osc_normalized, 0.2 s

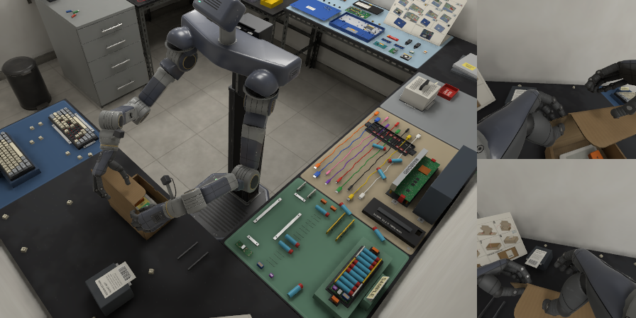R 628 34 1044, 0 60 -80, 100 -5 -4, 66, tips 15 6 124, 21 88 126, 4 88 125, -13 88 122, -27 87 110. L 620 127 979, -1 -77 -64, -100 0 1, 7, tips 17 -36 123, 29 -58 124, 5 -59 124, -13 -60 122, -27 -62 110. Base. Camera 937 832 2075, -51 -42 -75, -67 75 3

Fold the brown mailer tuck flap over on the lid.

[0.031, -0.212, -0.022, 0.015, 0.134, -0.157, -0.50, 0.000, -0.016, 0.000, 0.000, 0.013, -0.003, 0.000, 0.014, 0.000, 0.000, 0.013, 0.000, -0.001, 0.014, -0.003, -0.001, 0.011, 0.029, 0.000, 0.000, 0.000, 0.58, -0.004, 0.013, 0.003, -0.020, -0.016, 0.003, 0.001, -0.017, 0.004, 0.000, -0.011, 0.000, 0.000, -0.013, 0.000, 0.000, 0.000, 0.000]
